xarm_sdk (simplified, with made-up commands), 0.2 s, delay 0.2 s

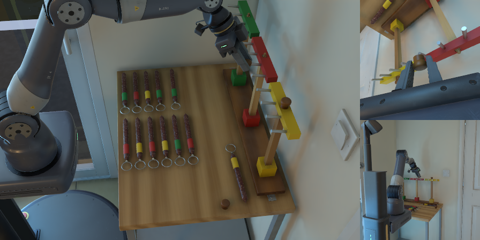R 697 73 357, 53 -21 -82, 37 93 0, 27. Base. Camera 412 -746 1078, 8 65 -75, 99 -11 1
arm.set_servo_cartesian([697.5, 73.4, 357.2, -180.0, 34.6, 158.2])
arm.set_gripper_position(207)
base.move(0.0, 0.0, 0.0)

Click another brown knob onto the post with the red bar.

arm.set_servo_cartesian([765.0, 135.4, 374.7, -179.8, 34.7, 164.4])
arm.set_gripper_position(191)
